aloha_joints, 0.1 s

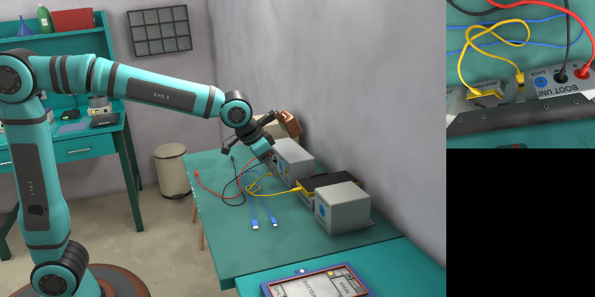R joints 9 1 110 5 44 -11, 734 -89 57, 43 0 -90, 1 100 0, 15. Camera 430 -987 529, 16 91 -38, 97 -22 -10
[0.151, 0.013, 1.922, 0.090, 0.765, -0.192, 0.13]

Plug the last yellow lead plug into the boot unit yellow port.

[0.154, 0.022, 1.911, 0.091, 0.768, -0.195, 0.00]
